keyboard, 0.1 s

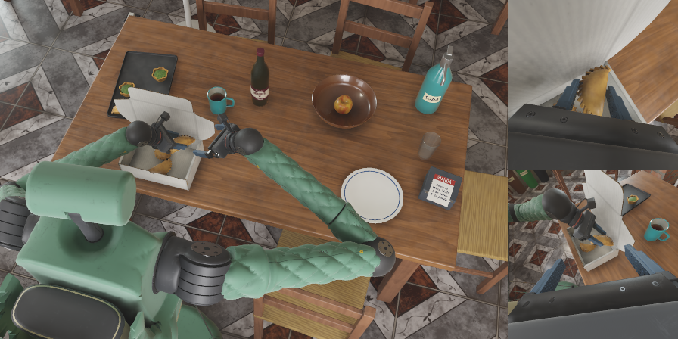R -154 1502 970, -66 61 44, 55 0 83, 110. L -280 1694 1089, 54 77 35, 55 0 -84, 50. Base. Camera 1809, 0 87 50, 100 0 0

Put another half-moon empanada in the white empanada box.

L> f8 x2
